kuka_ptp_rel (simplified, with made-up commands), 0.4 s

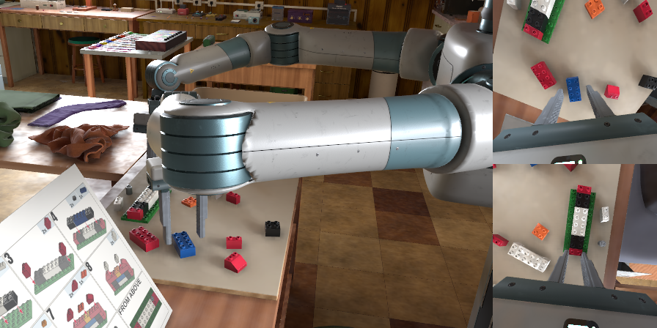R joints 90 14 -101 64 -79 72 -46, 737 -37 40, 0 18 -98, 100 6 1, 30. L joints 93 39 -103 107 89 -79 17, 580 189 48, 0 0 -100, -78 -63 0, 58. Torso joints 627. Base. Camera 254 974 580, 23 -89 -41, -96 -26 3

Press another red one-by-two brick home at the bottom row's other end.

R: PTP_REL {A1 0.86, A2 0.14, A3 0.38, A4 0.23, A5 0.44, A6 0.90, A7 0.10}
R: GRIP(20.6)
L: PTP_REL {A1 -0.88, A2 -0.17, A3 -0.16, A4 -0.49, A5 -0.74, A6 0.49, A7 -0.16}
